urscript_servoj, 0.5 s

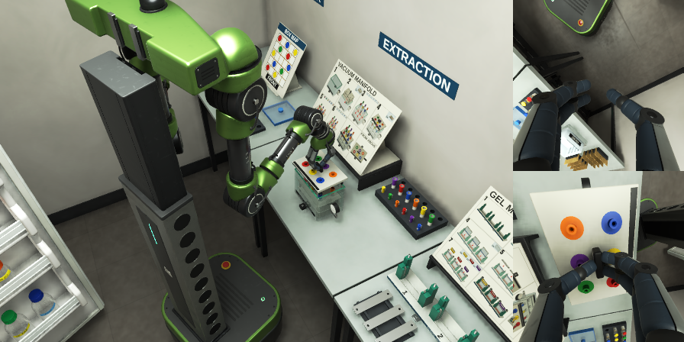R joints -5 -9 122 -15 -83 -159, 427 -216 1000, -12 0 -99, -94 33 12, 5, tips 0 -11 143, 12 11 145, -12 12 145. L joints 58 -16 128 -28 -95 -125, 203 482 1001, 7 -12 -99, -50 86 -14, 22, tips 0 20 146, 12 -19 146, -12 -18 146. Torso joints 768. Base. Camera -482 -950 2148, 45 54 -71, 72 -69 -7
servoj([-0.0900, -0.1590, 2.1230, -0.2613, -1.4408, -2.7692]) # right
rq_move(245) # right
set_thumb([0.000, -0.011, 0.143]) # right
set_index([0.012, 0.011, 0.145]) # right
set_middle([-0.012, 0.012, 0.145]) # right
servoj([1.0141, -0.2712, 2.2278, -0.4905, -1.6580, -2.1764]) # left
rq_move(210) # left
set_thumb([0.000, 0.020, 0.146]) # left
set_index([0.012, -0.019, 0.146]) # left
set_middle([-0.012, -0.018, 0.146]) # left
set_torso([0.768])
set_base([0.000, 0.000, 0.0000])

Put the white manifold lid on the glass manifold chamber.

servoj([-0.0245, -0.1376, 2.0705, -0.1770, -1.4315, -2.8077]) # right
rq_move(255) # right
set_thumb([0.000, 0.023, 0.119]) # right
set_index([0.012, -0.022, 0.125]) # right
set_middle([-0.012, -0.021, 0.125]) # right
servoj([1.0116, -0.2699, 2.2261, -0.4918, -1.6591, -2.1746]) # left
set_middle([-0.012, -0.019, 0.146]) # left
set_base([0.000, 0.000, 0.0001])
